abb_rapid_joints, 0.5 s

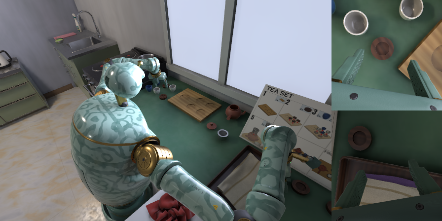R joints 151 86 -123 108 -145 118 -136, 486 -536 889, 15 -31 -94, -90 -43 0, 70. L joints 135 62 -108 118 117 -106 121, 545 324 898, 29 18 -94, 54 -84 1, 73. Torso joints 149. Base. Camera 12 -567 1519, 40 66 -64, 80 -59 -12
T_ROB_R: MoveAbsJ [150.9,85.8,-123.2,108.3,-144.7,118.3,-135.9], vmax, fine, tool0;
T_ROB_R: g_MoveTo 69.7;
T_ROB_L: MoveAbsJ [134.5,61.9,-107.6,117.9,117.0,-106.3,120.7], vmax, fine, tool0;
T_ROB_L: g_MoveTo 73.0;
Set_torso [149.2];
Set_base [0.0,0.0,0.0];

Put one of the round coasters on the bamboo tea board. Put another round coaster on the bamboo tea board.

T_ROB_R: MoveAbsJ [142.4,76.4,-122.4,91.2,-136.5,106.6,-130.6], vmax, fine, tool0;
T_ROB_R: g_MoveTo 72.7;
T_ROB_L: MoveAbsJ [132.0,63.0,-107.9,118.0,113.6,-104.3,119.8], vmax, fine, tool0;
